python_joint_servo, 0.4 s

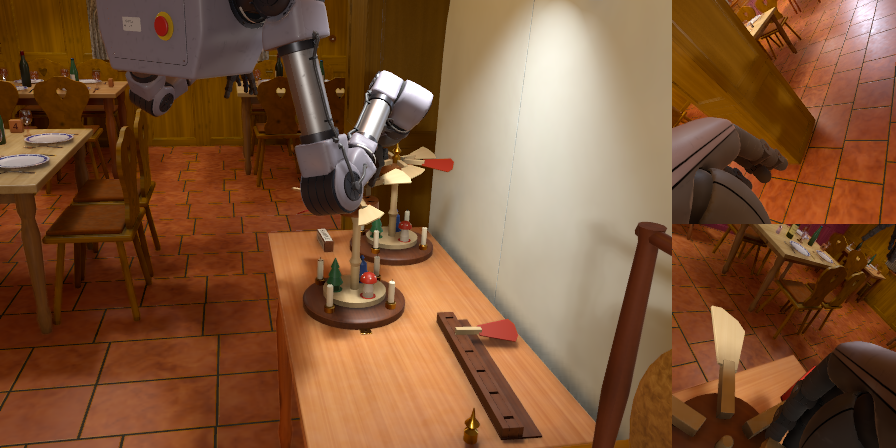R joints -5 17 131 54 -103 -47, 349 -210 1134, -3 1 -100, 27 96 1, 7, tips 15 35 124, 21 57 126, 5 57 125, -12 43 56, -28 40 51. L joints 29 27 96 27 -88 3, 593 425 1247, 0 0 -100, -100 0 0, 96, tips 15 12 123, 26 -105 124, 5 -106 125, -16 -106 122, -40 -102 103. Torso joints 797. Base. Camera -805 -913 1526, 77 53 -35, 57 -82 3
right.servo_j([-0.084, 0.290, 2.278, 0.942, -1.794, -0.820])
right.gripper.move(0.007)
right.move_thumb(0.015, 0.035, 0.124)
right.move_index(0.021, 0.057, 0.126)
right.move_middle(0.005, 0.057, 0.125)
right.move_ring(-0.012, 0.043, 0.056)
right.move_little(-0.028, 0.040, 0.051)
left.servo_j([0.510, 0.469, 1.679, 0.465, -1.531, 0.049])
left.gripper.move(0.096)
left.move_thumb(0.015, 0.012, 0.123)
left.move_index(0.026, -0.105, 0.124)
left.move_middle(0.005, -0.106, 0.125)
left.move_ring(-0.016, -0.106, 0.122)
left.move_little(-0.040, -0.102, 0.103)
torso.move(0.797)
base.move(0.000, 0.000, 0.000)

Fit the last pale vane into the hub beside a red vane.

right.servo_j([-0.106, 0.315, 2.271, 0.963, -1.739, -0.815])
right.gripper.move(0.000)
right.move_thumb(0.020, 0.067, 0.109)
right.move_index(0.019, 0.036, 0.116)
right.move_middle(0.005, 0.042, 0.116)
right.move_little(-0.028, 0.041, 0.051)
